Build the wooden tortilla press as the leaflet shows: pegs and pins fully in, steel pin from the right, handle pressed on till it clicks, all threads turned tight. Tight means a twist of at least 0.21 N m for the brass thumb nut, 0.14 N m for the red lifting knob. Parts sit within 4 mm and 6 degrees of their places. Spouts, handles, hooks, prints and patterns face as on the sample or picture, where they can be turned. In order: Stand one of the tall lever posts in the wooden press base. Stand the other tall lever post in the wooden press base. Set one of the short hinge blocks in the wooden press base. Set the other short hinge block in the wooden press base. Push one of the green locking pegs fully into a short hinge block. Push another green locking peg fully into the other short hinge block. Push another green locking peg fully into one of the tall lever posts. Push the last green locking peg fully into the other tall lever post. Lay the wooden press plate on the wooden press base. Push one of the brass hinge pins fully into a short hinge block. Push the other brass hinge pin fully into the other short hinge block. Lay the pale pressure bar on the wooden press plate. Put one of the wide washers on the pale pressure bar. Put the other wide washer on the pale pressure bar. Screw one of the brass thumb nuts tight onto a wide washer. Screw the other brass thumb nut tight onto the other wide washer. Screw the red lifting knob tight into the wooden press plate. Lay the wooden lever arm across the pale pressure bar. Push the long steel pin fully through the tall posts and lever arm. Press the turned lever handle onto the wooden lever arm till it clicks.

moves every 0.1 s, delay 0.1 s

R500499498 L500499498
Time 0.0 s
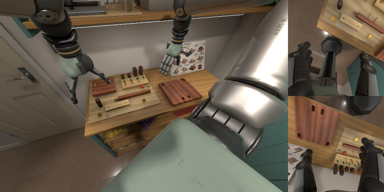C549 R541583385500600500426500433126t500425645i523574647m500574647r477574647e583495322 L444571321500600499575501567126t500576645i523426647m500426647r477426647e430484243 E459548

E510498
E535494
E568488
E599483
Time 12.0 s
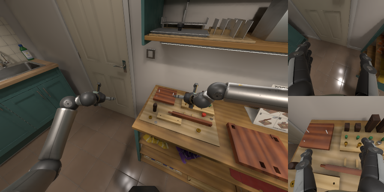C542 R573615378510562578599504484126t500425645i523574647m500574647r477574647e628542285 L423620384492562578597521493126t500576645i523426647m500426647r477426647e400621270 E500541

R492493503504496493500
R494495502503497495500
R497496500502499497500
hold
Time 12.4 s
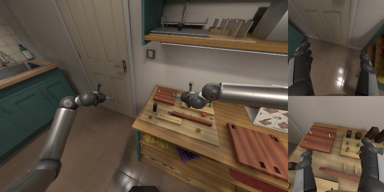C542 R569613380512556582599493490126t500425645i523574647m500574647r477574647e625541288 L423620384492562578597521493126t500576645i523426647m500426647r477426647e400621270 E500541

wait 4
R500499498
hold
hold
hold
R499498499
R496497500501500502500
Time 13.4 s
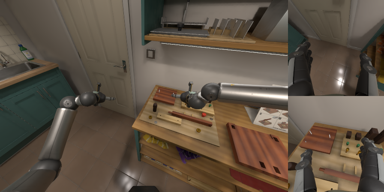C542 R569612380512555582599492490126t500425645i523574647m500574647r477574647e624541288 L423620384492562578597521493126t500576645i523426647m500426647r477426647e400621270 E500541

R490496503503502506500
R483494506506504512500
R474490508508505517500
R468486509509506522500
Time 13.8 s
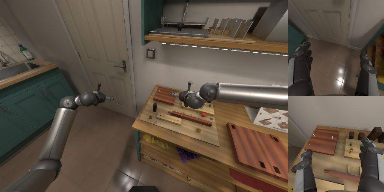C542 R565611382510553584599502487126t500425645i523574647m500574647r477574647e623542290 L423620384492562578597521493126t500576645i523426647m500426647r477426647e400621270 E500541

R462483511511508528500e489506512
R459480511512509533500e489509514
R456476510512510539500
R455473508511512545500
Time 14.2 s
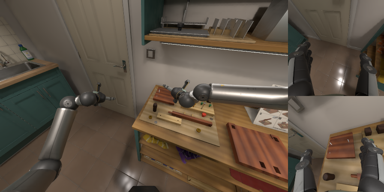C542 R549604387501542591588543480126t500425645i523574647m500574647r477574647e619545294 L423620384492562578597521493126t500576645i523426647m500426647r477426647e400621270 E500541

R457471506511513549500
R460470503510514554500
R464469501509515559500
R472470500507516562500
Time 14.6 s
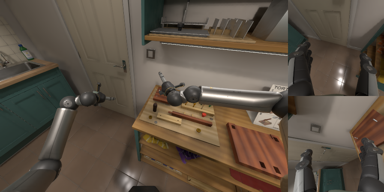C542 R531592390495526597531592477126t500425645i523574647m500574647r477574647e614555300 L423620384492562578597521493126t500576645i523426647m500426647r477426647e400621270 E500541

R480474498505516564500
R487478497503518566500
R494483496502519566500
R501491495501521566500
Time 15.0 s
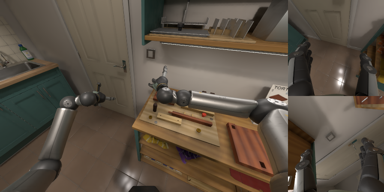C542 R522580390500517599437577487126t500425645i523574647m500574647r477574647e607569304 L423620384492562578597521493126t500576645i523426647m500426647r477426647e400621270 E500541

R505498493499522566500
R509506492498523563500
R511512491497525562500
R511516490496525558500e484529496
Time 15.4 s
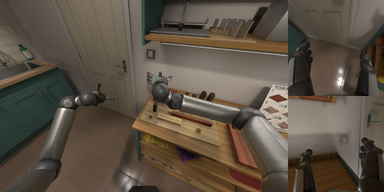C542 R524580387512526596402491515126t500425645i523574647m500574647r477574647e600581305 L423620384492562578597521493126t500576645i523426647m500426647r477426647e400621270 E500541

R510521488495525553500
R510523487494524548500
R507522488494523543500
R505522488494521537500
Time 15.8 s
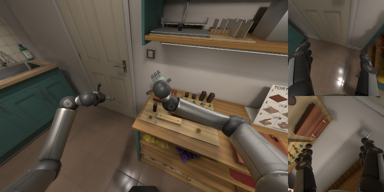C542 R528589383516547587450428548126t500425645i523574647m500574647r477574647e594592303 L423620384492562578597521493126t500576645i523426647m500426647r477426647e400621270 E500541

R503519489494519532500
R503516490495516525500
R501512491496512519500
R501508493497508513500
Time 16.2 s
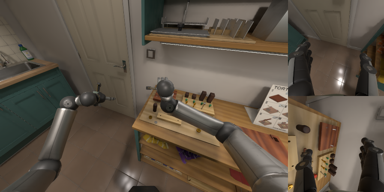C542 R530599378513562577503422562126t500425645i523574647m500574647r477574647e591599300 L423620384492562578597521493126t500576645i523426647m500426647r477426647e400621270 E500541

R501503496498504506500
hold
R500500499500500500500
hold
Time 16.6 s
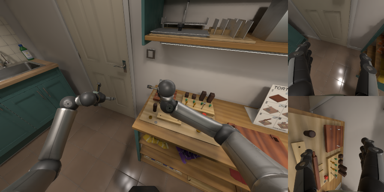C542 R530601377511566574518425564126t500425645i523574647m500574647r477574647e590601299 L423620384492562578597521493126t500576645i523426647m500426647r477426647e400621270 E500541

hold
Ri500501500r500501500
Ri500507497r500507497
Ri500516492r500516492
Ri500518490r500518490
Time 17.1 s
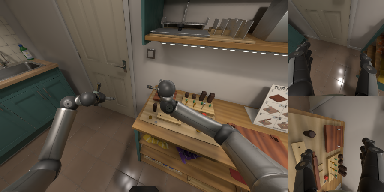C542 R530601377511566574518425564126t500425645i523578645m500574647r477578645e589601299 L423620384492562578597521493126t500576645i523426647m500426647r477426647e400621270 E500541

Ri500520487r500520487
Ri500514490r500514490
Ri500510492r500510492
hold
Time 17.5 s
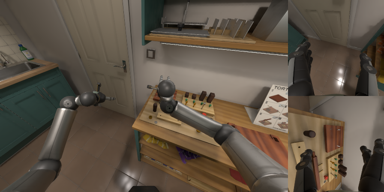C542 R530601377511566574518425564126t500424645i523599632m500574647r477599632e589601299 L423620384492562578597521493126t500576645i523426647m500426647r477426647e400621270 E500541

hold
R504498503505502503500t500503500m500498500 L503501490501499498500e504507492
R507497508510504507500t500506500m500494500 L506504480502499496500e513518481
R511500509511507513500t500509500m500491500 L510509465502498494500e521528464
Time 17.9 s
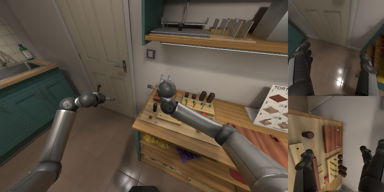C542 R531601378510563577521423560126t500426645i523603629m500572647r477603629e590602299 L424621381493561579598519494126t500576645i523426647m500426647r477426647e401622268 E500541

R514502507512509519500t500510500m500490500 L513513452503497491500e516527450
R514505504517511521500t500510500m500490500 L514515447503496490500e501518441
R513508501520514522500t500508500m500490500 L513514448503496490500e491509438
R512509498519514523500t500507499m500489499e481546455 L509510461502497492500e488502451
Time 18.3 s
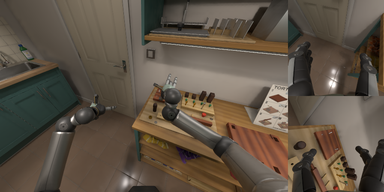C542 R536602382506548588550422539104t500438646i523603629m500560647r477603629e589612291 L429627362497558581600507499126t500576645i523426647m500426647r477426647e407633248 E500541

R512512496514512524500t500506499m500489499e480544452 L506508474501498495500e491499466
R512512494501509526500t500506500m500489500e478532462 L503503488
R511511493488506528500t500507500m500489500e463524474 L502501496
R512512491478506529500t500508500m500489500
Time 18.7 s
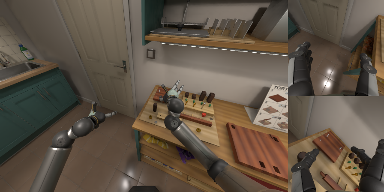C542 R542607381505542591581445521084t500444645i523603629m500547646r477603629e581628274 L432629353499557582600500501126t500576645i523426647m500426647r477426647e404633233 E500541

R512512490476507528500t500509500m500489500
R511509493484509526500t500509499m500489500
R511508496493511522500t500509499m500489500
R509506498498509515500t500509500m500495500
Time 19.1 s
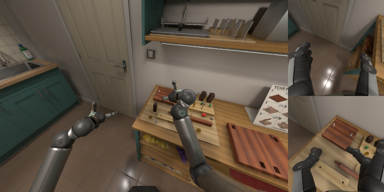C542 R546613377492565576597487520062t500453645i523603629m500534646r477603629e563632272 L432630353499557582600500501126t500576645i523426647m500426647r477426647e404633232 E500541

R507503499500507510500t500509500m500496500
Rt500510500
R502500499500501501500t500511500m500498500
Rt500504500i500499501m500492499r500499501
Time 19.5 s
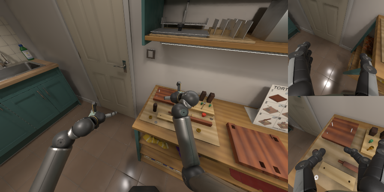C542 R548614377490564576599500512047t500464645i523603629m500529646r477603629e554633270 L432630353499557582600500501126t500576645i523426647m500426647r477426647e404633233 E500541

Rt500515497i500495504m500475492r500495504
R500499499t500502500i500501500m500501500r500501500
Rt500504500i500501499m500502501r500501499
Rt500498501m500513504 L501499499
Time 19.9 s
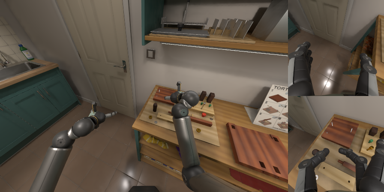C542 R548614377490564576599500513028t500472644i523601631m500518644r477601631e554633270 L432630353499557582600500501126t500576645i523426647m500426647r477426647e404633233 E500541

hold
hold
L501499499
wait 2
R501497499 L501498499
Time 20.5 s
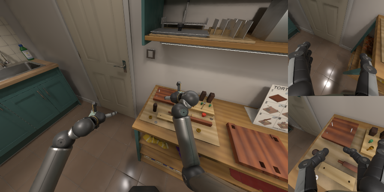C542 R548614377490564576599500513038t500471645i523602629m500527647r477602629e554633270 L432630353499557582600500501126t500576645i523426647m500426647r477426647e404633233 E500541

R501493499e500494501 L501493499e499494500
R501487499e498487500 L501486499e499486499
R500481498e497481500 L500480499e499480499
R500476498e501478502 L500476499e502480502
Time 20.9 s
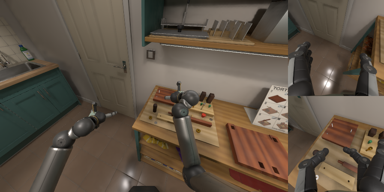C542 R549614377491564576599500512038t500471645i523602629m500527647r477602629e555633270 L432629353499557582600500501126t500576645i523426647m500426647r477426647e404633232 E500541

R501472499e507476505 L500472499e507482508
R501474499e504477504 L501473499e506481506
R501476499e501478502 L501475500e503480503
R500477499e498478500 L501477499e500479501
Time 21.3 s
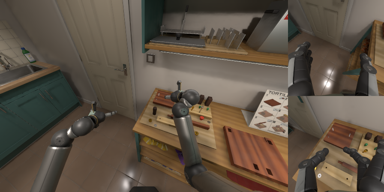C542 R549613377491564576599500512038t500471645i523602629m500527647r477602629e557633272 L432628353499557582600500501126t500576645i523426647m500426647r477426647e405634234 E500541

R500478499e497479500 L500478499e499478500
R500479499e497479500 L500479498e499478500
R501479499e497479500 L500479499e499479500
R501479499e497479500 L501478499e499479500
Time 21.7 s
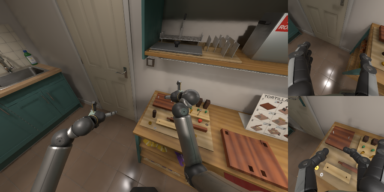C542 R548613377491564576599500512038t500471645i523602629m500527647r477602629e557633271 L432628353499557582600500501126t500576645i523426647m500426647r477426647e406634234 E500541

R501478498e498479500 L501478499e500479500
R500479498e498479499 L501478499e499479500
R500478499e498479500 L500477499e500479501
R501478499e498479501 L500478499e499479501
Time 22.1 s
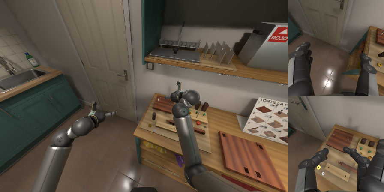C542 R548613377491564576599500512038t500471645i523602629m500527647r477602629e557633271 L432628353499557582600500501126t500576645i523426647m500426647r477426647e405634234 E500541

R501480499e495480499 L501481499e496478497
R501487499e489483496 L501487499e492477493
R500493498e491490497 L500492498e494486495
R500498498e496498499 L500497498e498497499
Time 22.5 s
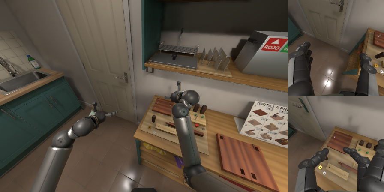C542 R548614377491564576599500512038t500471645i523602629m500527647r477602629e555633270 L432629353499557582600500501126t500576645i523426647m500426647r477426647e404633232 E500541

hold
hold
hold
hold
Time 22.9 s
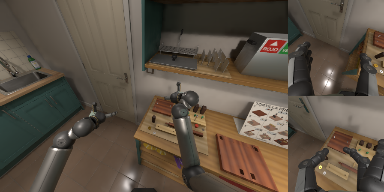C542 R548615377491564576599500512038t500471645i523602629m500527647r477602629e554633270 L432630353499557582600500501126t500576645i523426647m500426647r477426647e403633232 E500541

B503498494
B508495482
B515490467
L504500502500500500500 B521486454
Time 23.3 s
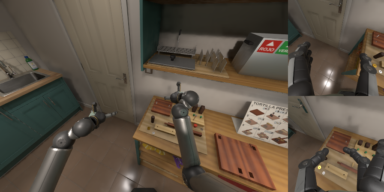C542 R549614378491564576599499512038t500471645i523602629m500527647r477602629e556633271 L432630353499557582600500501126t500576645i523426647m500426647r477426647e405633233 E500541

B526482442
B529479434
L502498499 B532477429
B532477428
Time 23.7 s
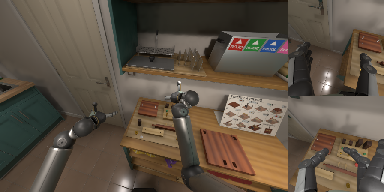C542 R549615378491564576599500512038t500471645i523602629m500527647r477602629e554633270 L433630353499557582600500501126t500576645i523426647m500426647r477426647e404633232 E500541

B531478429
B528479434
B525481441
B520486454
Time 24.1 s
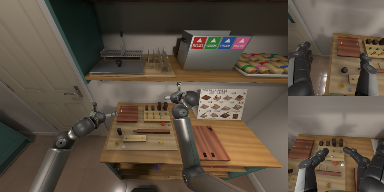C542 R549615377490564576599500513038t500471645i523602629m500527647r477602629e554633269 L432630353499557582600500501126t500576645i523426647m500426647r477426647e403633231 E500541

B515490466
B509495481
hold
hold
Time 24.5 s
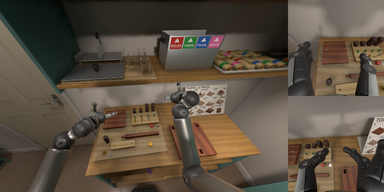C542 R548615376490564576599500513038t500471645i523602629m500527647r477602629e553633268 L432630352499557582600500501126t500576645i523426647m500426647r477426647e402633230 E500541

hold
hold
hold
hold
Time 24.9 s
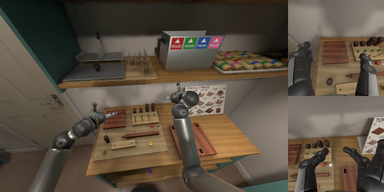C542 R549614377491564576599500513038t500471645i523602629m500527647r477602629e555633270 L432630353499557582600500501126t500576645i523426647m500426647r477426647e404633232 E500541

hold
hold
hold
hold
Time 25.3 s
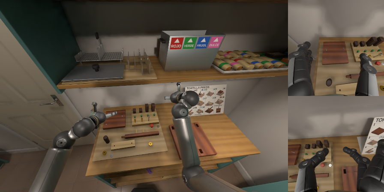C542 R548615377490564576599500513038t500471645i523602629m500527647r477602629e554633270 L432630353499557582600500501126t500576645i523426647m500426647r477426647e403633232 E500541

hold
R501501503500501499500
R500504508500502498500
R499507513500503497500e502499502
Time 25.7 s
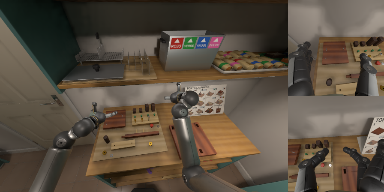C542 R548615378491564576599499512038t500471645i523602629m500527647r477602629e555633270 L432630353499557582600500501126t500576645i523426647m500426647r477426647e403633232 E500541

R496510518500503496500e505500501
R493514522501503496500e507499502
R489517525502503496500e507498504
R484522526503501497500e508498504
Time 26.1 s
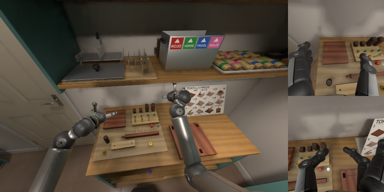C542 R547620386498565576600494507038t500471645i523602629m500527647r477602629e558633271 L432630353499557582600500501126t500576645i523426647m500426647r477426647e403633232 E500541

R479527525503499499500e508499503
R475532521502498501500e509499503
R475534516501497503500e509498503
R476535510500496504500e508498502
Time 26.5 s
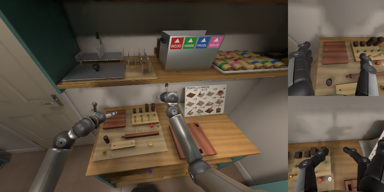C542 R538631397500563578599491507038t500471645i523602629m500527647r477602629e563632273 L432630353499557582600500501126t500576645i523426647m500426647r477426647e404633232 E500541

R478535505499495505500e507498501
R482530501498496505500e505499501
R487523499498497505500e504499501
R493513498499498503500e502499501
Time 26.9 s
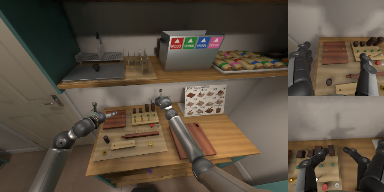C542 R528646400492564577599497512038t500471645i523602629m500527647r477602629e566631274 L432630353499557582600500501126t500576645i523426647m500426647r477426647e403633232 E500541

R498505498e500499501
Re499500501
hold
hold
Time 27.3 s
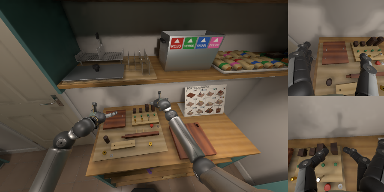C542 R526650400489564576599500514038t500471645i523602629m500527647r477602629e567631274 L432630353499557582600500501126t500576645i523426647m500426647r477426647e403633232 E500541

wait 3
R502498499
hold
R501499499
hold
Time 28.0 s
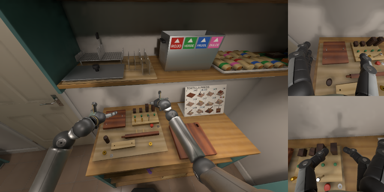C542 R527650400489564576599500514038t500471645i523602629m500527647r477602629e567631274 L432630353499557582600500501126t500576645i523426647m500426647r477426647e403633232 E500541

hold
hold
hold
R500499499500499501500
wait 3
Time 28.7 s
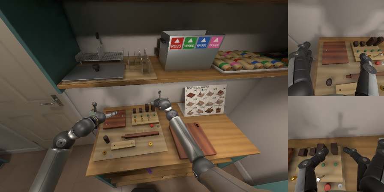C542 R526650400488564576599501515038t500471645i523602629m500527647r477602629e567631274 L432630353499557582600500501126t500576645i523426647m500426647r477426647e403633232 E500541

hold
R500504500
R498510501
R496519504500501500500
R494525506
